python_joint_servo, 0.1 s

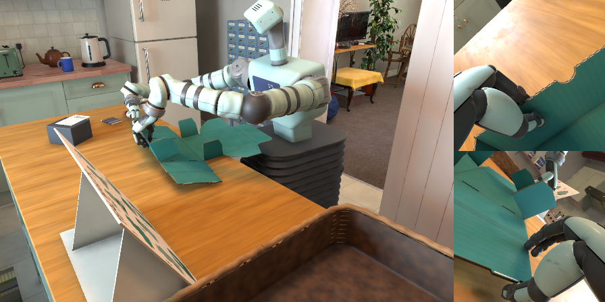R joints 54 58 -24 74 144 -82 -43, 597 -252 29, 12 43 -90, 25 86 44, 50, tips 13 8 104, 17 71 105, 3 71 105. L joints 97 41 -65 73 103 -88 84, 643 51 82, -23 -22 -95, -97 2 23, 0, tips 13 -32 104, 18 -41 105, 3 -41 104. Torso joints 175. Base. Camera 912 1093 522, -44 -80 -41, -88 48 -1
right.servo_j([0.939, 1.019, -0.417, 1.284, 2.521, -1.440, -0.742])
right.gripper.move(0.050)
right.move_thumb(0.013, 0.008, 0.104)
right.move_index(0.017, 0.071, 0.105)
right.move_middle(0.003, 0.071, 0.105)
left.servo_j([1.699, 0.717, -1.130, 1.278, 1.796, -1.543, 1.461])
left.gripper.move(0.000)
left.move_thumb(0.013, -0.032, 0.104)
left.move_index(0.018, -0.041, 0.105)
left.move_middle(0.003, -0.041, 0.104)
torso.move(0.175)
base.move(0.000, 0.000, 0.000)

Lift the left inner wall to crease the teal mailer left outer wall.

right.servo_j([0.947, 1.024, -0.441, 1.297, 2.520, -1.412, -0.746])
left.servo_j([1.679, 0.707, -1.133, 1.266, 1.781, -1.525, 1.448])
left.move_thumb(0.018, -0.068, 0.081)
left.move_index(0.014, -0.014, 0.088)
left.move_middle(0.005, -0.030, 0.097)
